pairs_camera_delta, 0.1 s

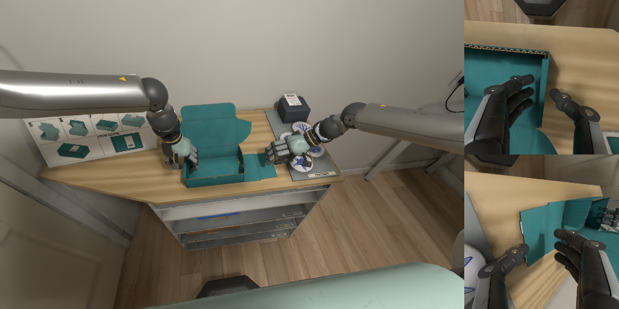R 162 19 722, -70 46 54, -71 -33 -63, 41, tips 0 -30 145, 23 29 146, 0 29 146, -23 29 146. L -172 39 680, 7 60 80, -99 14 -2, 26, tips 0 23 145, 23 -21 147, 0 -21 147, -23 -22 147. Base. Head -8 50. Camera 609, 0 -64 -77

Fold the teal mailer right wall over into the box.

R: position x=+0 y=+0 z=+0 grip=+1 thumb thumb_x=+0 thumb_y=+0 thumb_z=+0 index index_x=+0 index_y=+0 index_z=+0 middle middle_x=+0 middle_y=+0 middle_z=+0 ring ring_x=+0 ring_y=+0 ring_z=+0 | L: position x=+0 y=+0 z=+0 grip=-4 thumb thumb_x=+0 thumb_y=-2 thumb_z=+0 index index_x=+0 index_y=+4 index_z=+0 middle middle_x=+0 middle_y=+3 middle_z=+0 ring ring_x=+0 ring_y=+4 ring_z=+0 | base forward=+0 left=+0 turn_left=+0.0 | head pan=+0.1 tilt=+0.0
